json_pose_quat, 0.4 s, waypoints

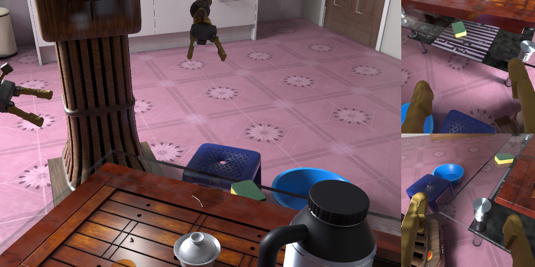R 400 -194 668, 20 90 -40, 92 -31 -25, 100. L 275 342 714, 84 -20 -51, -16 -98 13, 100. Camera 1572 -175 1188, -82 31 -48, 36 93 0
{"right": {"position": [0.400, -0.194, 0.668], "rotation": [0.400, -0.717, -0.428, -0.377], "gripper": 0.100}, "left": {"position": [0.275, 0.342, 0.714], "rotation": [0.095, 0.867, -0.038, 0.487], "gripper": 0.100}}

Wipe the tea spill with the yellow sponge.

{"right": {"position": [0.399, -0.194, 0.556]}, "left": {"position": [0.275, 0.341, 0.602]}}
